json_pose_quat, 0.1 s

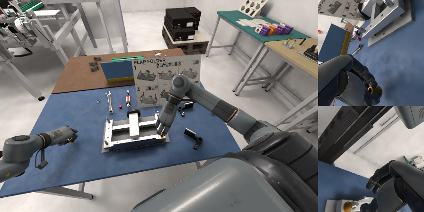R 377 -187 131, 10 23 -97, -68 73 11, 31, tips 17 23 124, 26 70 125, 6 71 125, -13 40 66. L 580 251 41, 34 15 -93, -39 92 0, 11, tips 17 -31 124, 25 -59 125, 6 -59 124, -13 -40 62. Base. Head -27 50. Camera 119 -34 657, 57 -29 -77, -45 -89 0
{"right": {"position": [0.377, -0.187, 0.131], "rotation": [0.088, -0.358, 0.925, 0.092], "gripper": 0.031, "thumb": [0.017, 0.023, 0.124], "index": [0.026, 0.070, 0.125], "middle": [0.006, 0.071, 0.125], "ring": [-0.013, 0.040, 0.066]}, "left": {"position": [0.580, 0.251, 0.041], "rotation": [0.187, -0.197, 0.962, 0.039], "gripper": 0.011, "thumb": [0.017, -0.031, 0.124], "index": [0.025, -0.059, 0.125], "middle": [0.006, -0.059, 0.124], "ring": [-0.013, -0.040, 0.062]}, "base": [0.000, 0.000, 0.000], "head": [-0.464, 0.880]}

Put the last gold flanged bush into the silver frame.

{"right": {"position": [0.377, -0.188, 0.131]}, "left": {"position": [0.580, 0.252, 0.053], "rotation": [0.186, -0.197, 0.962, 0.039], "gripper": 0.000, "thumb": [0.018, -0.036, 0.123], "index": [0.025, -0.056, 0.124], "middle": [0.006, -0.058, 0.124], "ring": [-0.013, -0.041, 0.062]}}
